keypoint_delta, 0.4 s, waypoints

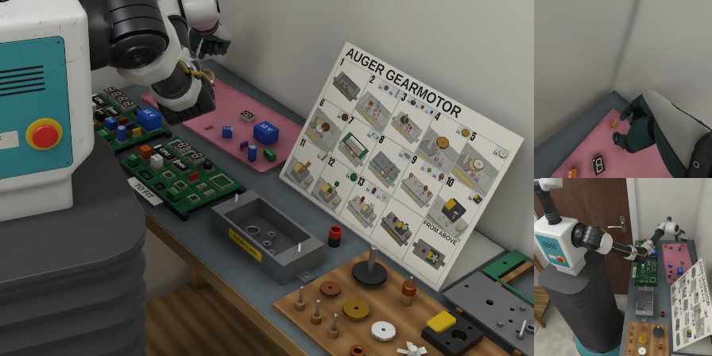R -97 956 1798, -26 96 14, 49 1 87, 13, tips 15 26 125, 16 67 125, 6 43 74, -10 41 66, -22 39 59. Base. Camera 1039, 4 58 81, 100 -6 0

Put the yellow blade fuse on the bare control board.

R502538519504499528512498511t500501500i500499500m500500499r500500499l500500500 B500500500
